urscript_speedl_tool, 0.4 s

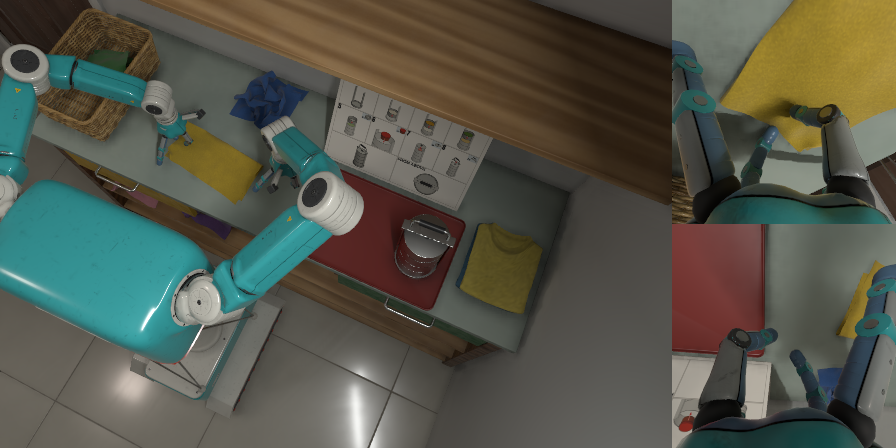R -127 1201 572, 1 100 0, -43 0 90, 24, tips 0 -19 123, 96 0 108, 0 19 123, -96 0 108. L -469 1318 749, -1 100 0, 86 0 -51, 23, tips 0 18 123, 96 0 109, 0 -18 123, -96 0 108. Base. Camera 1330, 0 94 34, 100 0 0

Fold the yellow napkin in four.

speedl(in_tool([0.000, 0.000, 0.000, 0.00, 0.00, 0.00]), a=5) # right
rq_move(207) # right
set_thumb([0.000, 0.000, 0.000]) # right
set_index([0.000, 0.000, 0.000]) # right
set_middle([0.000, 0.000, 0.000]) # right
set_ring([0.000, 0.000, 0.000]) # right
speedl(in_tool([0.000, 0.001, 0.004, -0.01, -0.01, 0.00]), a=5) # left
rq_move(223) # left
set_thumb([0.000, -0.013, 0.000]) # left
set_index([0.000, 0.000, 0.000]) # left
set_middle([0.000, 0.009, 0.000]) # left
set_ring([0.000, 0.000, 0.000]) # left
set_base([0.000, 0.000, 0.000])
